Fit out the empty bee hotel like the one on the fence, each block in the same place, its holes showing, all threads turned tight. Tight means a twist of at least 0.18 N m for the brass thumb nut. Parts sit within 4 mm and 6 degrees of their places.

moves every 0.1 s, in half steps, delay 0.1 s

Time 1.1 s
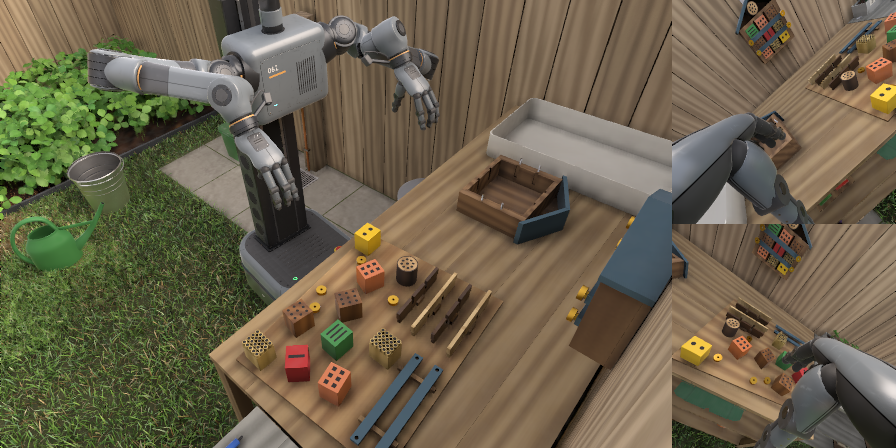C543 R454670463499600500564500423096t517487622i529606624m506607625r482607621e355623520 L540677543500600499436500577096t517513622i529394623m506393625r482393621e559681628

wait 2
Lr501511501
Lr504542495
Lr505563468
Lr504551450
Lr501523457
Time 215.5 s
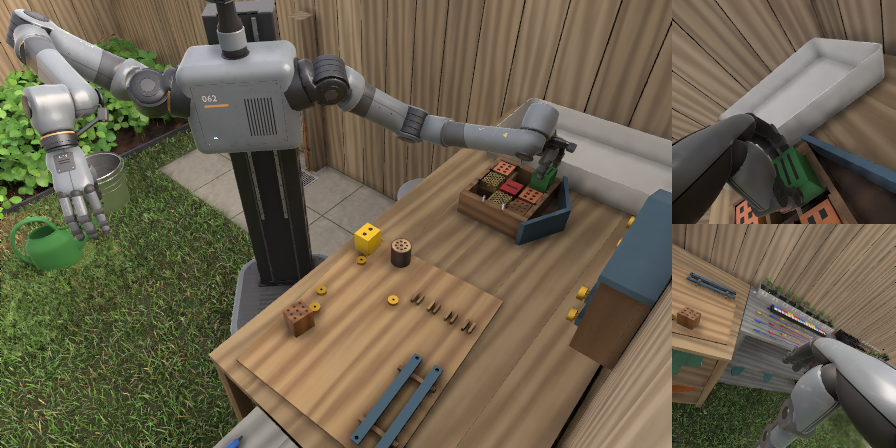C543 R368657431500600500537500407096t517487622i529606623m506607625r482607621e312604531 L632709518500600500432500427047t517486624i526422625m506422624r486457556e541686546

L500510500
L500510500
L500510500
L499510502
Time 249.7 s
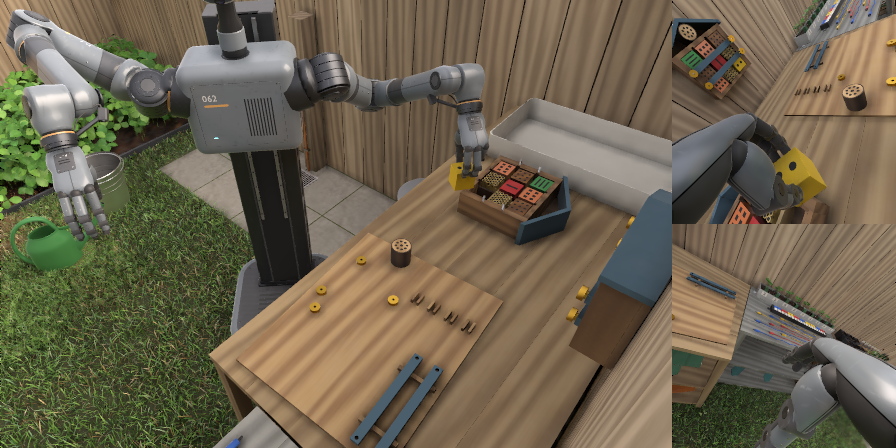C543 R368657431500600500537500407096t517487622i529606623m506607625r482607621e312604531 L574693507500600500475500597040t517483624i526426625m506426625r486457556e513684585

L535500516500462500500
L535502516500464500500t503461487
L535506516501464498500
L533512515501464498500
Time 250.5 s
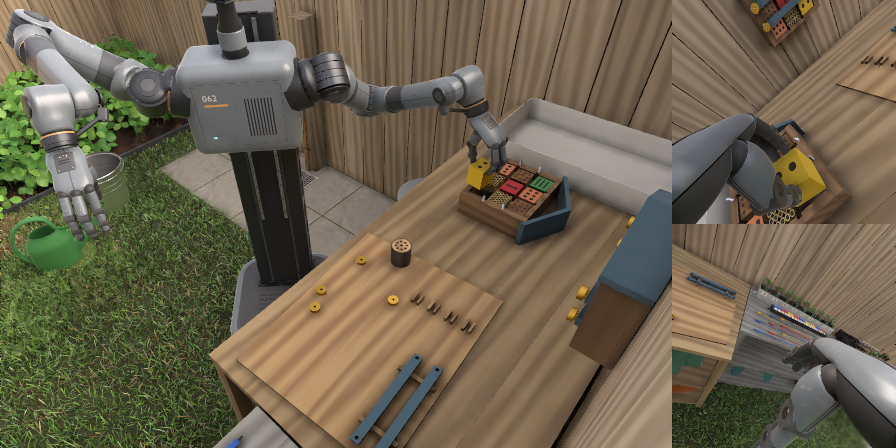C543 R368657432500600500537500407096t517487622i529606623m506607625r482607621e312604531 L588699513500600500429500571040t516483624i526426625m506426625r486457556e510687584

L505532503500490500500
L502520501500496500500
hold
hold
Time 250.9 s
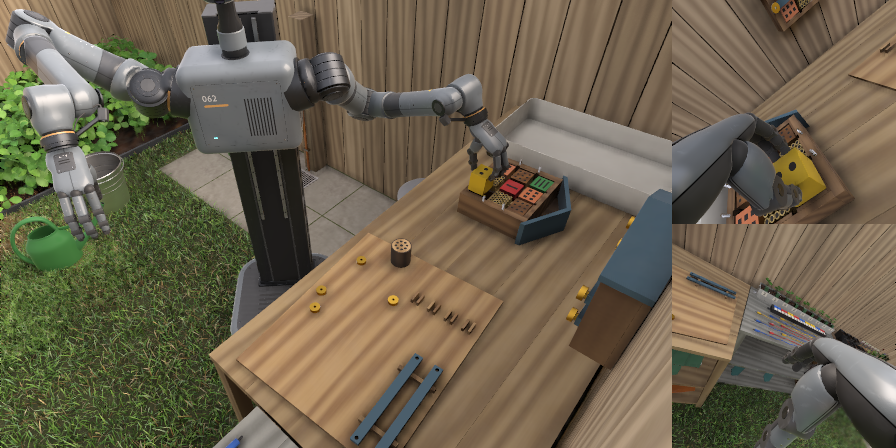C543 R368657432500600500537500407096t517487622i529606623m506607625r482607621e312604531 L588703513500600500426500567040t516483624i526426625m506426625r486457556e508689583

hold
L502500501
L504504502501498498500
L504506502499498497500
L502506501499498497500
L502508501
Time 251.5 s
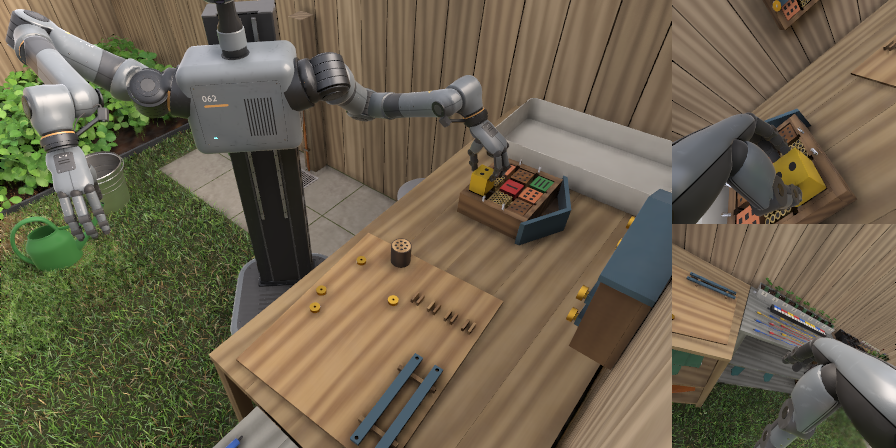C543 R368657431500600500537500407096t517487622i529606623m506607625r482607621e312604531 L589704514502600500425501566040t516483624i526426625m506426625r486457556e507689583

L503510499
L502510501t506461487
L500510500
L500510500
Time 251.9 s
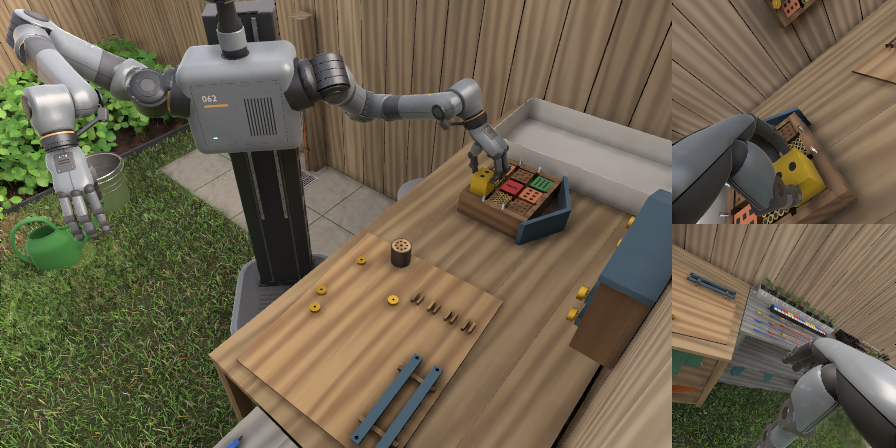C543 R368657431500600500537500407096t517487622i529606623m506607625r482607621e312604531 L590706514502600500425501566040t516483624i526426625m506426625r486457556e507690583

L498510499
L498510499
L500510500
L500510500
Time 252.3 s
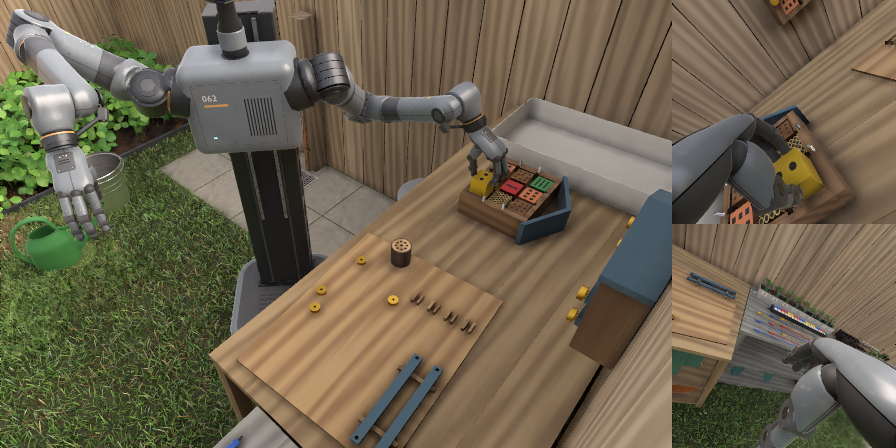C543 R368657432500600500537500407096t517487622i529606623m506607625r482607621e312604531 L589709514502600501425501566040t517483624i526426625m506426624r486457556e505691583

L500510500
L500510500
L500510500
L500510500
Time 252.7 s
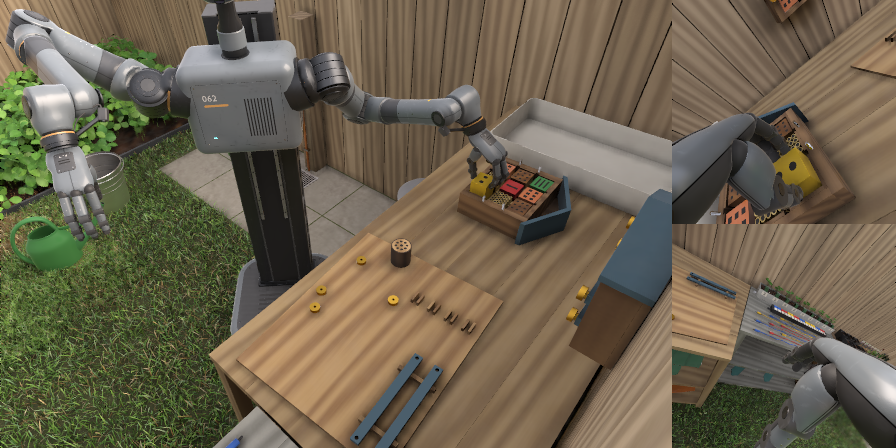C543 R368657432500600500537500407096t517487622i529606623m506607625r482607621e312604531 L589711514502600501425501566040t517483624i526426625m506426625r486457556e505691582

L500512500
L500512500
L500510500
L500508500
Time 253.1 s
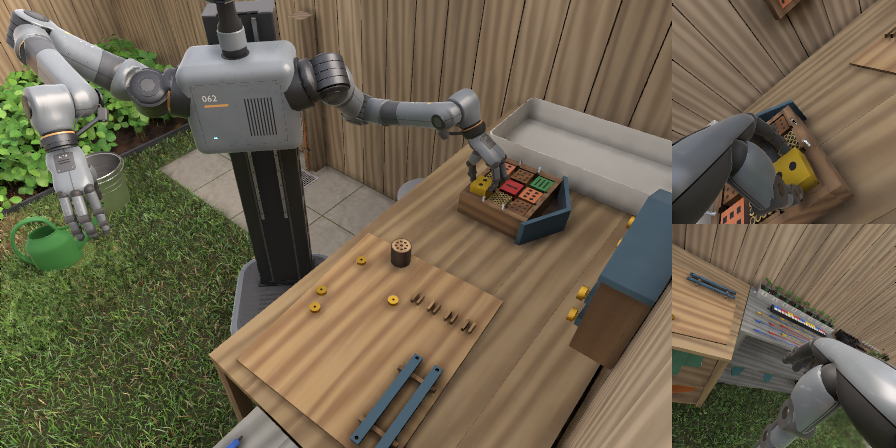C543 R368657432500600500537500407096t517487622i529606623m506607625r482607621e312604531 L590713514502600501425501566040t517483624i526426625m506426625r486457556e504692582

L498510499
L498508499
hold
Lt503461487
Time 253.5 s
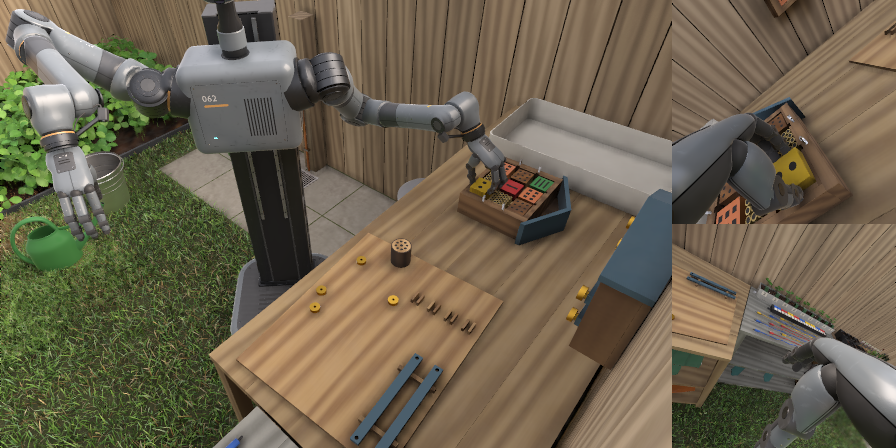C543 R368657432500600500537500407096t517487622i529606623m506607625r482607621e312604531 L589715514502600501425501566040t517483624i526426625m506426625r486457556e503692582

hold
L500500500
Lt502479496i499510498m500510497
Lt501500500i500500501m500501500
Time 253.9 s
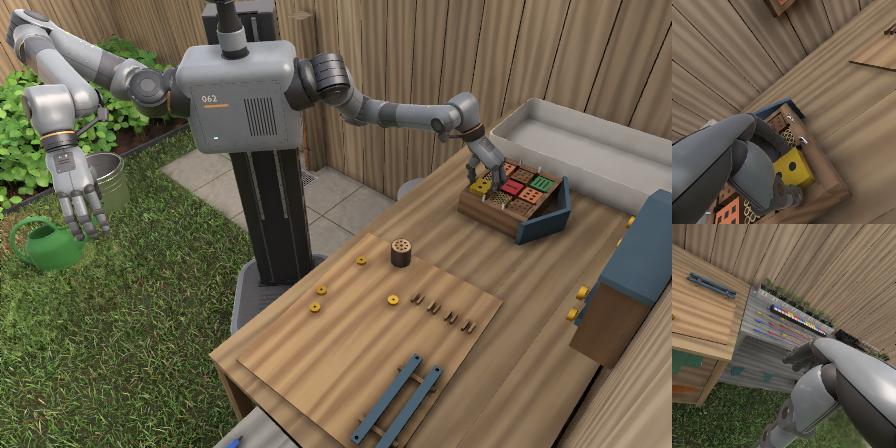C543 R368657431500600500537500407096t517487622i529606623m506607625r482607621e312604531 L589715514502600501425501566041t516483624i526426625m506426625r486457556e503692582

L500498500t501501500i500499500m500499500
Lt501501500i500499500m500499500
Lt500501500i500498500m500498500
Lt500502500i500497500m500498500
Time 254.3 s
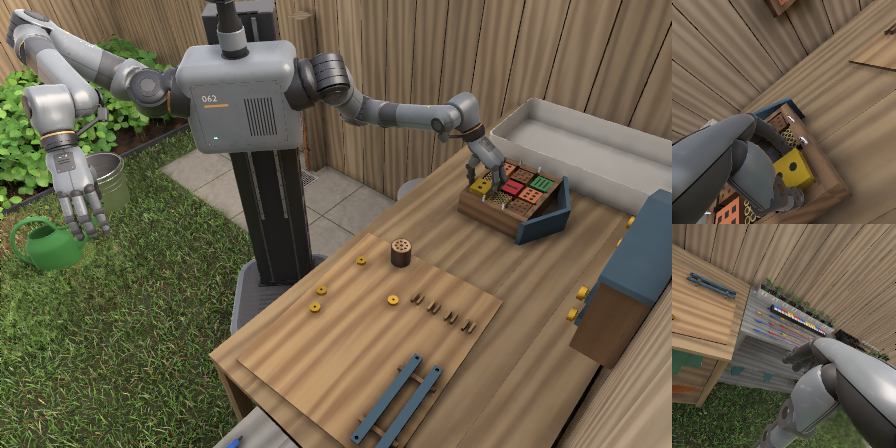C543 R368657432500600500537500407096t517487622i529606623m506607625r482607621e312604531 L589715514502600501425501566045t517486624i526424625m506424625r486457556e503692582

Lt500507500i501492500m500492500r500501504
Lt500506500i501494500m500493500r500502506
Lt500503500r500502507
Lm500499500r500501506
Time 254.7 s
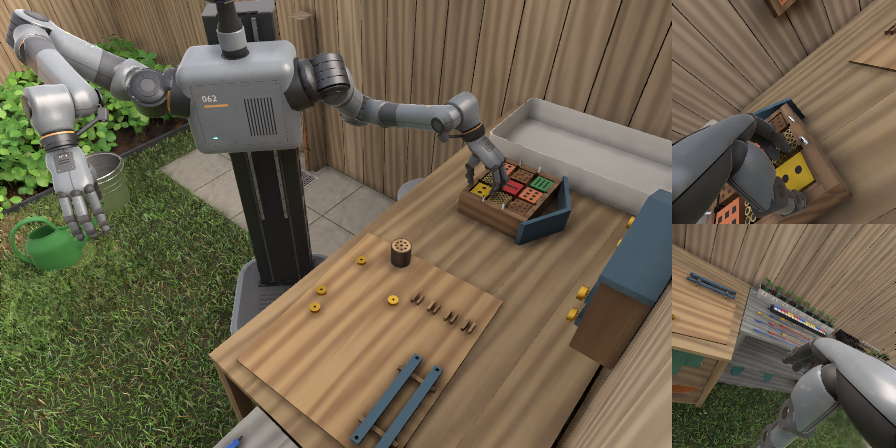C543 R368657432500600500537500407096t517487622i529606623m506607625r482607621e312604531 L589715514502600501425501566057t517491624i527417625m506417625r487458560e503692582

Lt500499500r500501504
hold
L499492497r500500501
L498478495500498500500
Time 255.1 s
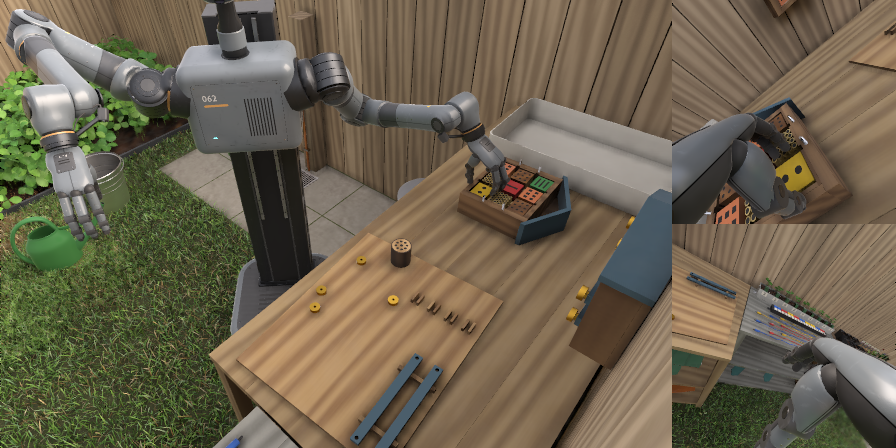C543 R368657432500600500537500407096t517487622i529606623m506607625r482607621e312604531 L589715514502600501425501566058t517491624i527417625m506416625r487460566e503692582

L494466481
L486462459
L478468434
L475482415
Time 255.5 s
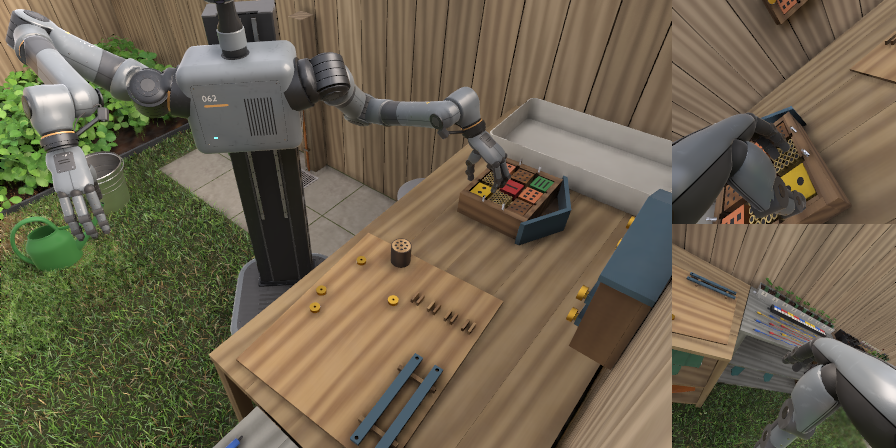C543 R368657432500600500537500407096t517487622i529606623m506607625r482607621e312604531 L587708507502600500424501565058t517491624i527417625m506416625r487460566e509692579

L471492404
L469496400
L469498400500498500500
L471498401
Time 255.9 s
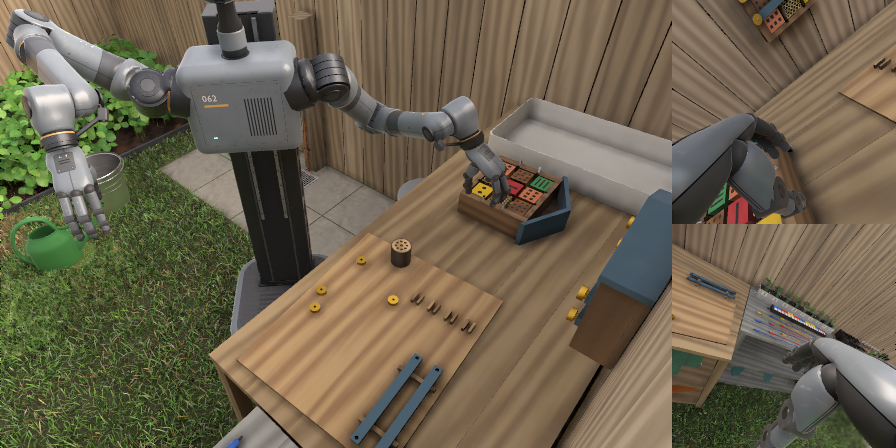C543 R368657431500600500537500407096t517487622i529606623m506607625r482607621e312604531 L581706486502600501424501565058t517491624i527417625m506416625r487460566e518695568

L470498403
L470500403
L468500402
L467500404
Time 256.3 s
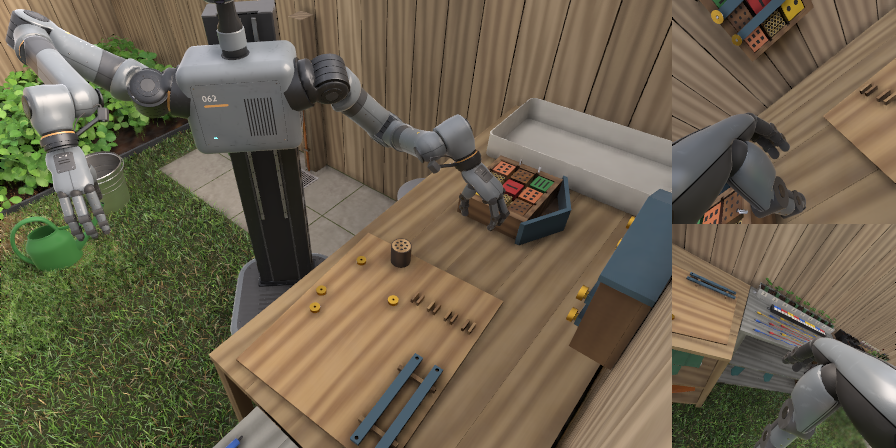C543 R368657432500600500537500407096t517487622i529606623m506607625r482607621e312604531 L575706464502600501424501565058t517491624i527417625m506416625r487460566e527697553

L465498403500498500500
L463498404
L460498404
L461500407
